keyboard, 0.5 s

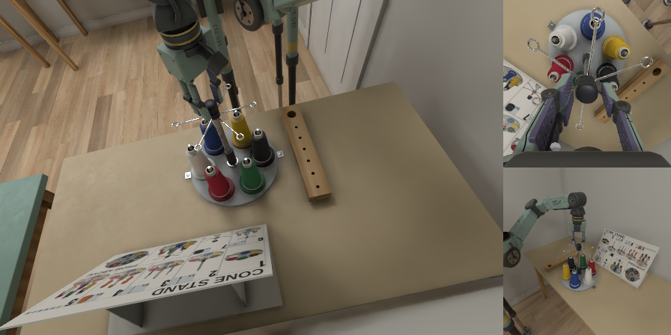R -142 372 376, 0 100 0, 64 0 77, 39. Base. Camera 646, -11 87 49, 99 13 0

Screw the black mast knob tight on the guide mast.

> q12 x17
